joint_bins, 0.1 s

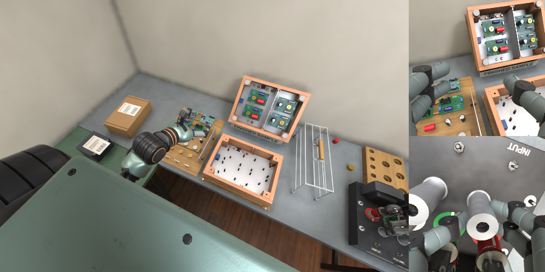R joints 22 40 56 39 -87 -132, 469 -567 910, -1 3 -100, -35 94 4, 17, tips 0 -15 143, 12 21 145, -12 17 146. L joints -26 16 140 14 -44 85, 470 221 1121, 91 -20 -38, -25 -96 -10, 59, tips 0 39 146, 12 -37 147, -12 -37 147. Torso joints 859. Base. Camera 113 33 1609, 51 24 -83, 43 -90 0

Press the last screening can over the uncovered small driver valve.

127 129 132 129 125 130 4 128 128 128 128 128 128 128 128 128 128 129 128 128 129 129 120 128 128 128 128 128 128 128 128 128 128 128 128 128
